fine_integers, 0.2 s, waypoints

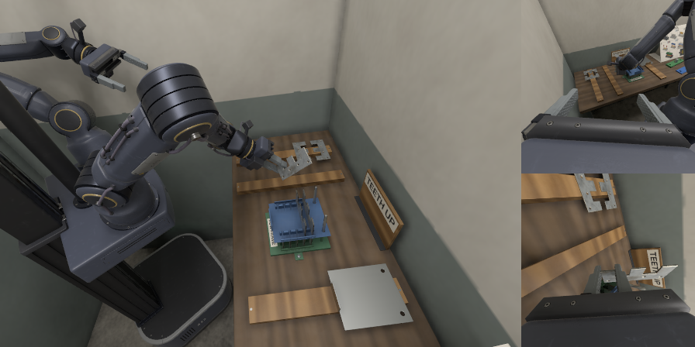R 481 -342 974, 59 -43 -69, 40 -59 71, 24. L 263 61 1241, 53 -74 -42, -84 -52 -14, 110. Base. Camera 95 -754 1508, 42 57 -70, 75 -66 -8
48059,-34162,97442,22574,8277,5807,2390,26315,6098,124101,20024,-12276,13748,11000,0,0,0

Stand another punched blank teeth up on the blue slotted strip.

45716,-36957,98547,24179,2426,8424,0,26331,6102,124102,20026,-12277,13773,11000,-2,-12,-2
